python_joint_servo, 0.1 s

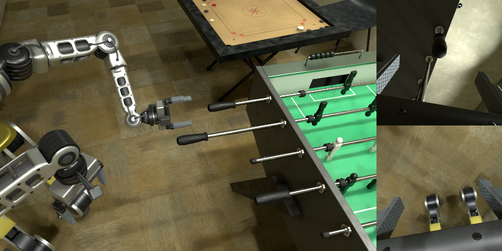R joints 93 10 -80 79 -89 100 -111, 465 3 916, 0 0 -100, 0 -100 0, 110. L joints 64 68 -110 98 -28 -82 -132, 499 499 795, 78 62 0, -7 9 99, 110. Torso joints 300. Camera 844 -186 1575, -30 59 -75, 89 45 0
right.servo_j([1.622, 0.174, -1.405, 1.375, -1.554, 1.753, -1.934])
right.gripper.move(0.110)
left.servo_j([1.117, 1.187, -1.924, 1.717, -0.491, -1.424, -2.297])
left.gripper.move(0.110)
torso.move(0.300)

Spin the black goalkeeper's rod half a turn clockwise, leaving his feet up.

finish()
